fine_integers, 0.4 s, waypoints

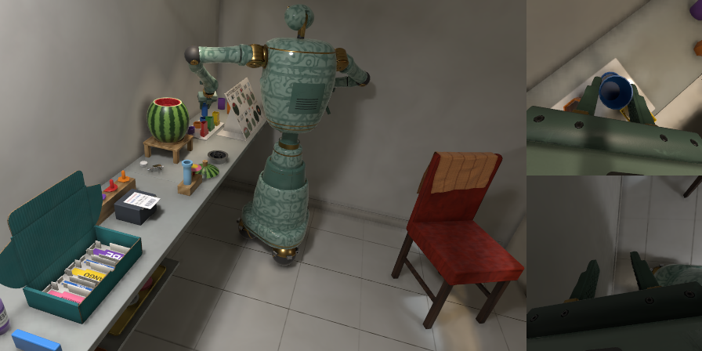R 305 -375 104, -12 -50 -86, -97 25 -1, 48. L 339 460 119, 51 9 -85, 16 -99 -1, 39. Base. Camera -1792 732 888, 82 -27 -50, -26 -96 10
30458,-37472,10446,16399,-21216,4689,4811,33855,45985,11900,-29678,-2367,-8297,3872,0,0,0

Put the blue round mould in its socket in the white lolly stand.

30466,-37486,10439,16397,-21216,4686,4811,35456,46369,9270,-29659,-2364,-8327,2873,16,-16,-1
